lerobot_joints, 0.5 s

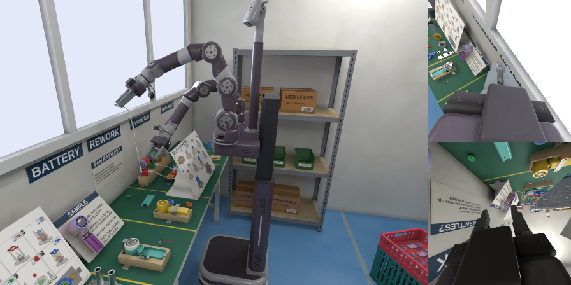R joints -34 25 66 53 106 33 36, 453 214 227, 22 77 -59, -97 19 -11, 49. L joints 8 1 13 99 126 -35 -100, 516 355 538, 55 54 -64, 74 -66 8, 15. Torso joints 830. Base. Camera -110 1337 744, 19 -92 -33, -98 -20 2
{"right_j1.pos": -33.8, "right_j2.pos": 25.3, "right_j3.pos": 65.6, "right_j4.pos": 53.4, "right_j5.pos": 106.5, "right_j6.pos": 32.9, "right_j7.pos": 36.1, "right_grip.pos": 52, "left_j1.pos": 7.6, "left_j2.pos": 0.5, "left_j3.pos": 13.4, "left_j4.pos": 99.5, "left_j5.pos": 126.3, "left_j6.pos": -35.0, "left_j7.pos": -100.5, "left_grip.pos": 16, "t1.pos": 830.2, "forward.pos": 0.0, "left.pos": 0.0, "turn_left.pos": 0.0}

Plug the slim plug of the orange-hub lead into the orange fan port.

{"right_j1.pos": -34.2, "right_j2.pos": 32.6, "right_j3.pos": 68.6, "right_j4.pos": 45.2, "right_j5.pos": 118.1, "right_j6.pos": 40.5, "right_j7.pos": 33.2, "right_grip.pos": 52, "left_j1.pos": 3.8, "left_j2.pos": -1.3, "left_j3.pos": 12.6, "left_j4.pos": 101.6, "left_j5.pos": 126.6, "left_j6.pos": -38.0, "left_j7.pos": -104.3, "left_grip.pos": 0, "t1.pos": 830.2, "forward.pos": 0.2, "left.pos": 0.0, "turn_left.pos": 0.0}
